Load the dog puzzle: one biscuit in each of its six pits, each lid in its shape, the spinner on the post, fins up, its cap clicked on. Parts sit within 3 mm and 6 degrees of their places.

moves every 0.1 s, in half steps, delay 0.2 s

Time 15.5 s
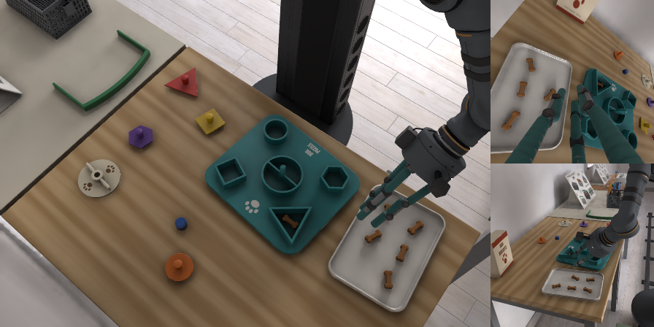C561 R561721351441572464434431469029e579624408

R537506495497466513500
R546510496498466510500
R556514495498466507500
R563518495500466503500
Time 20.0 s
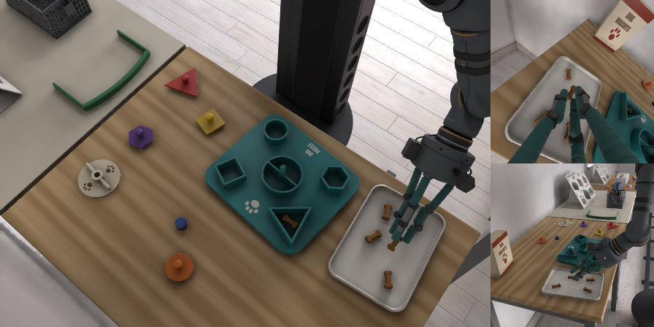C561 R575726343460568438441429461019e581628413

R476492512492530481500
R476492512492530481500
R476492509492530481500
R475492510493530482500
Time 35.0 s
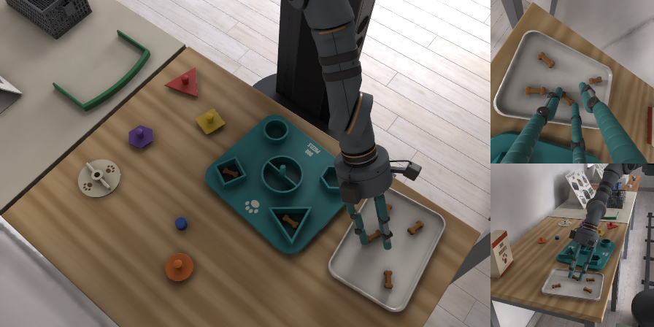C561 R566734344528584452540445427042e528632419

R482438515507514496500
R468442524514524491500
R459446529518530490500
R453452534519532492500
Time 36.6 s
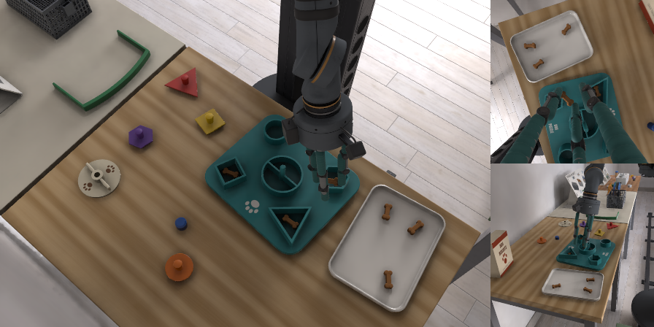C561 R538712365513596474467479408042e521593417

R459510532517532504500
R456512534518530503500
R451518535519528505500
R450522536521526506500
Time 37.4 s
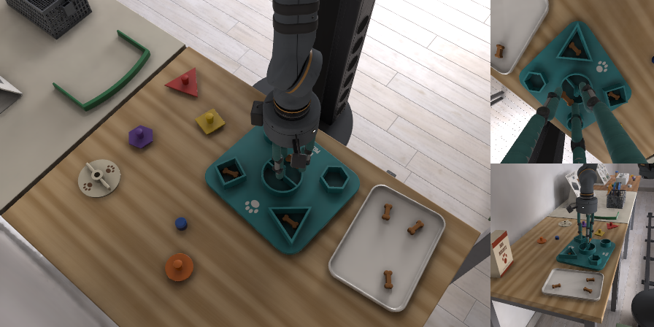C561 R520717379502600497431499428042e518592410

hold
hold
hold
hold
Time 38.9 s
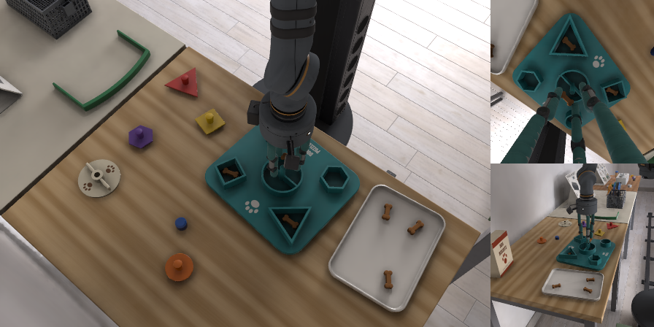C561 R518720381501600499429500430042e518594409

R500530500
R498526501
R500524500
R502522499
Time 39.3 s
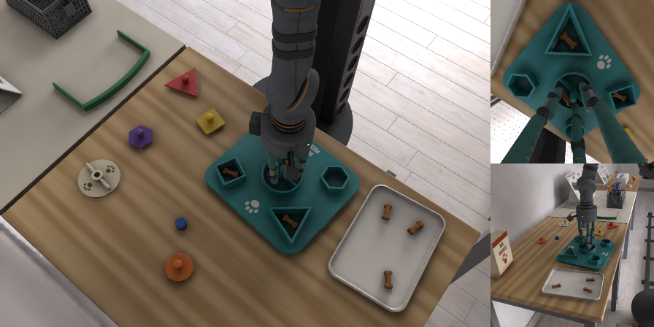C561 R519728380500600500429500430042e518601404

R500514500
R500506500500500500510
R500504500500500500504
hold
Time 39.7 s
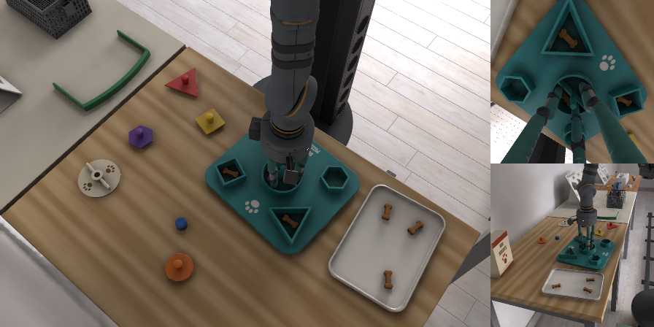C561 R519732380501600500429500430042e518604403

hold
hold
hold
hold
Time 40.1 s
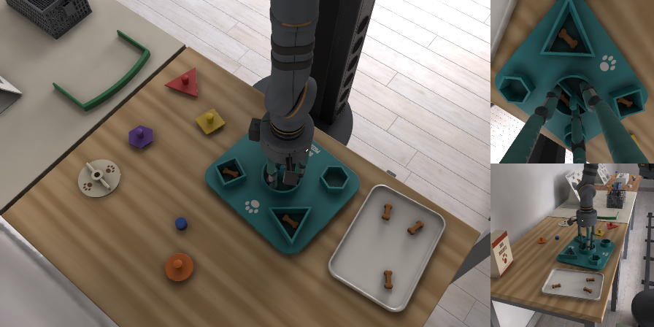C561 R519733380501600500428500430046e518604403

R500472500
R502444499500500500508
R507430496496494501500
R518430493491488502500
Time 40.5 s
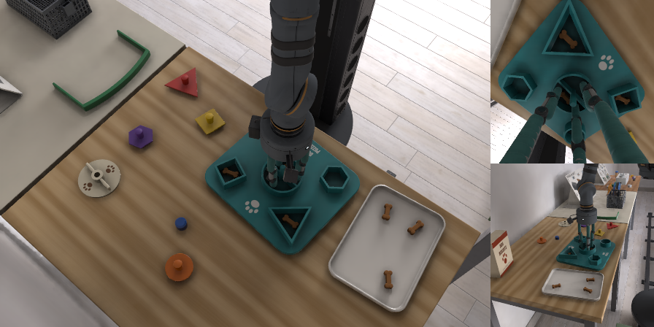C561 R519729380501600500428500430046e518602404

R531442487487480503500
R540458482481472502500
R549468480480468501500
R553470479480470498500
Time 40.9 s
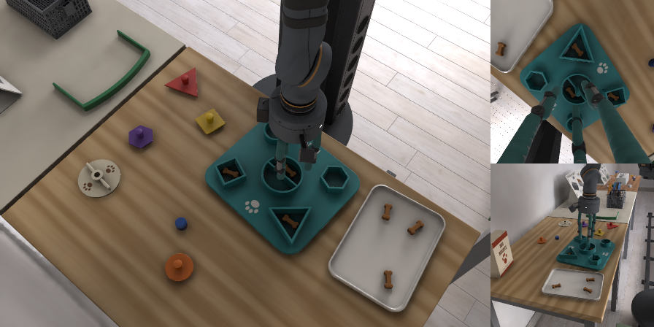C561 R525714378500599489440491421054e523588413

R553476479480470498500
R553484479483468498500
R553490479486466499500
R549492480487464500500
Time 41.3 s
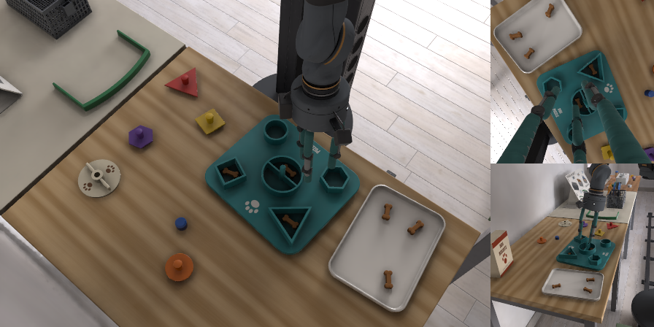C561 R535709374504597476457480412054e527585416

R548494483487464500500
R553496482486466501500
R556498483486466501500e506518516
R559500480486466501500e498528523
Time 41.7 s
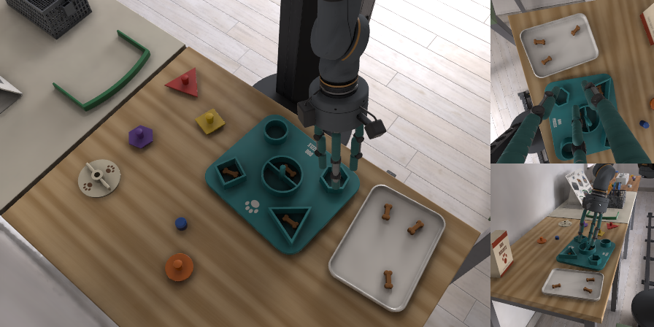C561 R545708369510594468481471406054e529586419

R554502481486466501500e496534524
R556502483486466501500
R557506484487466503500
R558512483487464503500
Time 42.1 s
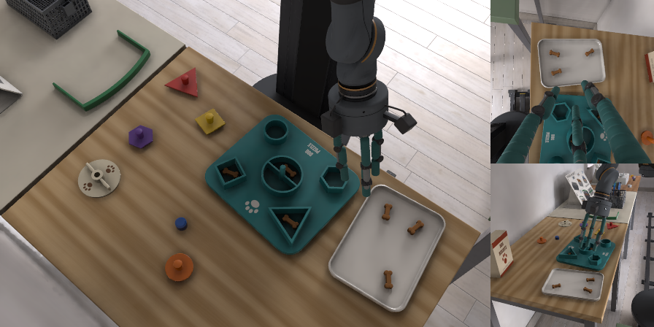C561 R557707364517591462506461408054e530591423

R557520481486464501500e490570529
R560526479487466500500
R575540484490464500500
R582552477490466503500
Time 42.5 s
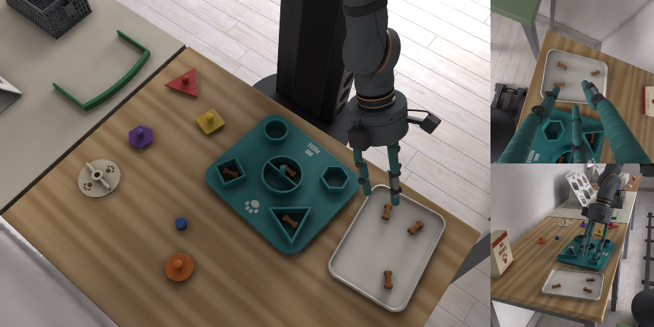C561 R567711359523588458529453417054e533599424

R565554478491476505500
R540542485494484502500
R516520492
hold
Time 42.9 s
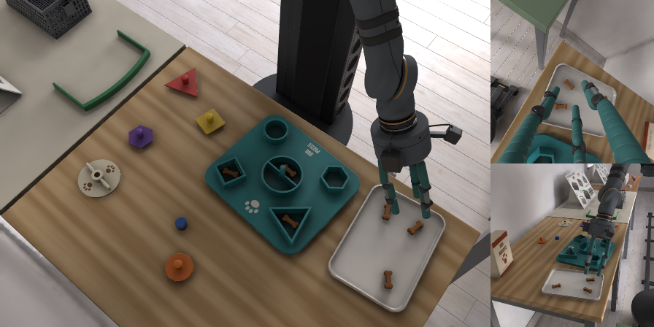C561 R583721356530586459549449429054e538615423

R501500502499500498500
hold
R500500500
hold
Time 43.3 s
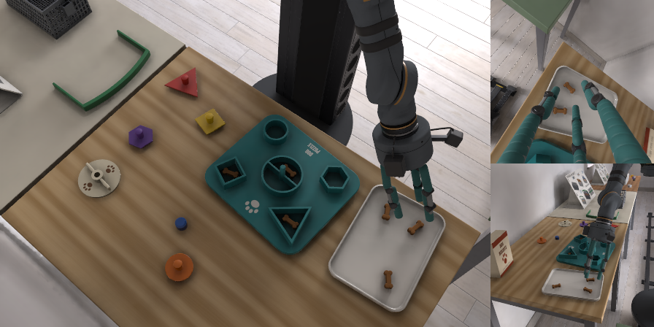C561 R584723355531586459550448430054e539619422

R499500498
R499500498
R499500498
R499500498
hold
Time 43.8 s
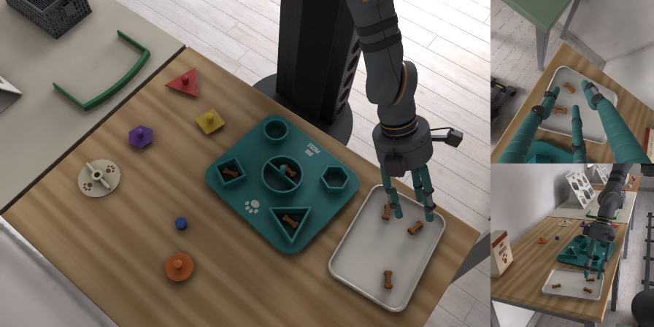C561 R584723355531585458550448430054e539620422

hold
R508518491
R513534481498500501500
R513538481
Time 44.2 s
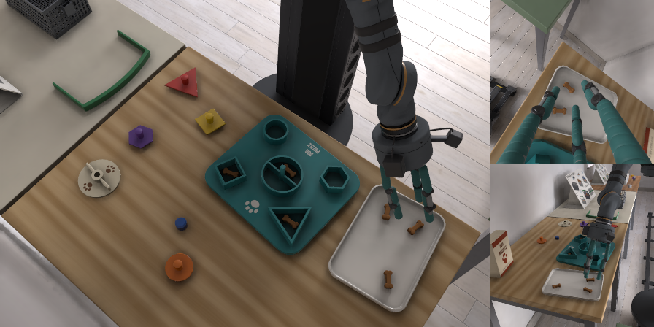C561 R584723355531585458550448430054e539620422

R513530484
R508526488
R507522489500500500460
R505516493500500500460
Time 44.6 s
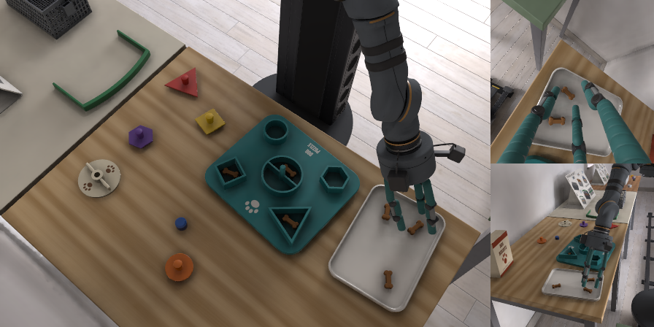C561 R587731351531586458550448431054e542626418

R503506497500500500460
R501502502499500498460
R500500500499500498460
R500500500500500500460
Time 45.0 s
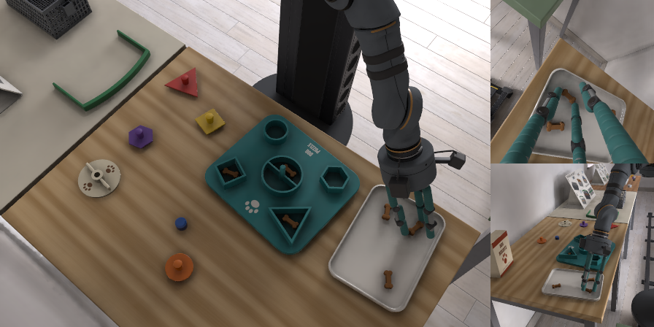C561 R588734349531586458550448431043e543630417

R500500500500500500460
hold
hold
hold
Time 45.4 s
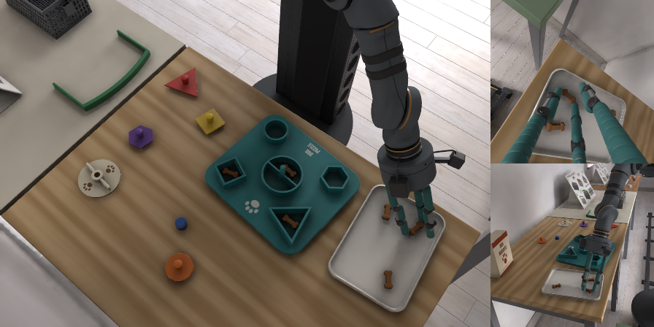C561 R588734350531585458550448431042e543630417

hold
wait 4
R501500502
hold
hold
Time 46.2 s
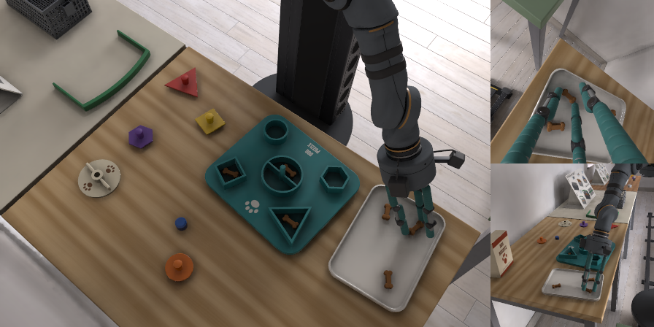C561 R588734350531585458550448431042e543630417

hold
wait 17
R496474501
R491446502500502500500
R474424509506514498500
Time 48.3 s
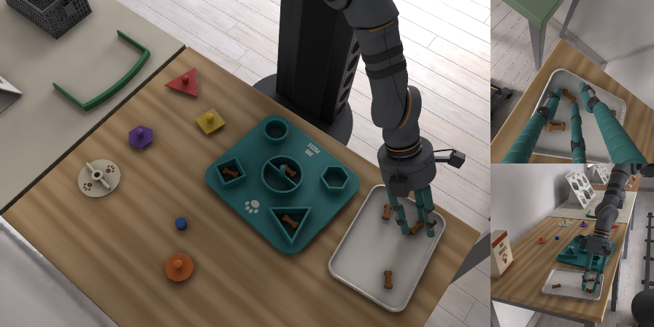C561 R588734350531585458550448431042e543630417

R457416514511526494500
R444416517514530491500e466412518
R437422518514532491500e461418525
R434436521512534493500
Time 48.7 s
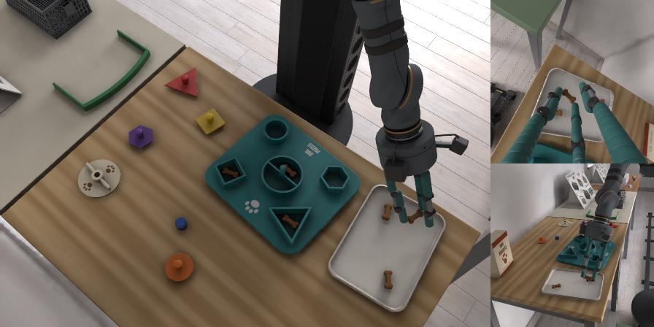C561 R583719351529586457541448425042e540614419

R433454522515534493500
R437470518515532493500
R442482517516532494500
R443490516516532494500
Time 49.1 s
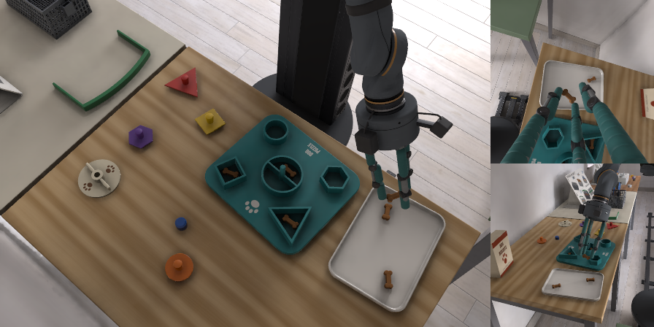C561 R569704356525588459518454413042e531599424

R444494517516532494500
R440498518517532496500
R437500518516534497500
R438502520516534497500
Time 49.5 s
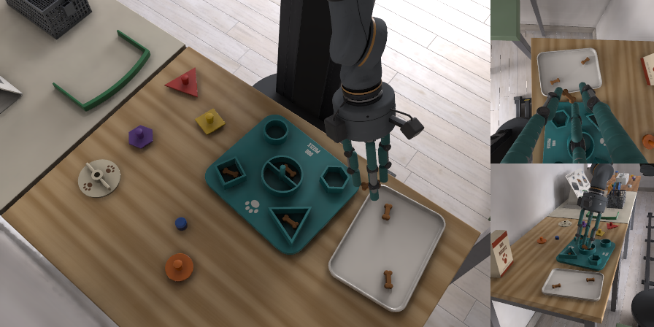C561 R556702360520591464494464407042e526593426

R440502521514532499500
R441504520514532499500
R443508519514532501500
R444512517514534501500e482504497
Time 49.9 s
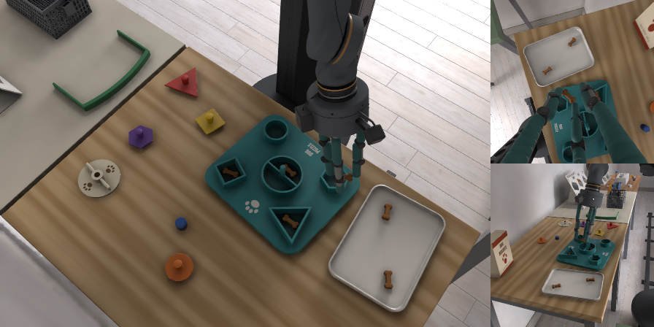C561 R543702364514594470470475408042e520590426

R444518517514534501500
R438526520518530503500
R433534522522526505500
R435544522522524505500
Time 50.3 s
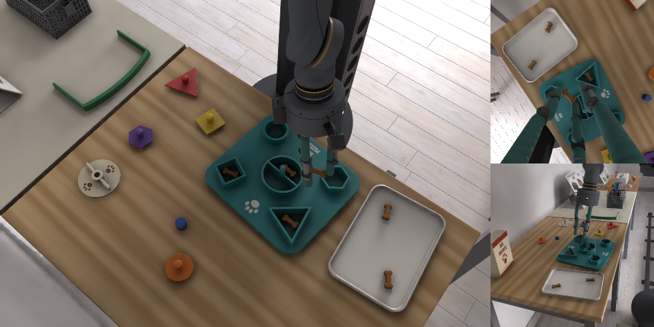C561 R531704368508597477447485416042e516590425

R441548520522522505500
R453542515519518505500
R469530510514512504500
R484516506505506503500
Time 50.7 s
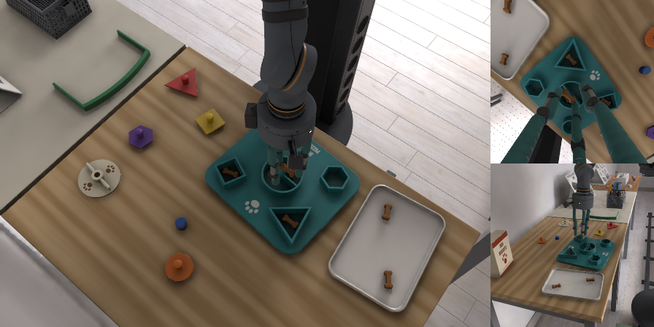C561 R517713373502600493433497426042e511596418

hold
hold
hold
hold
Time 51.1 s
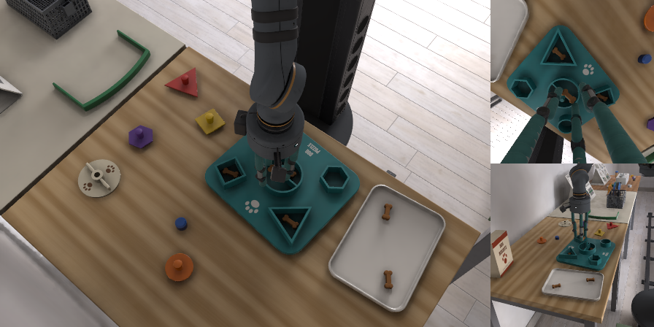C561 R512717374500600499428500430042e510600414

hold
hold
hold
hold
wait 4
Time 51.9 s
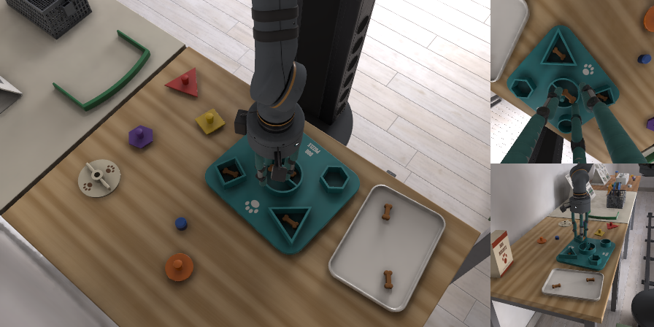C561 R512717374500600499429500430042e510600414

R500520500
R500538500
R500542500
R500536500
R500530500
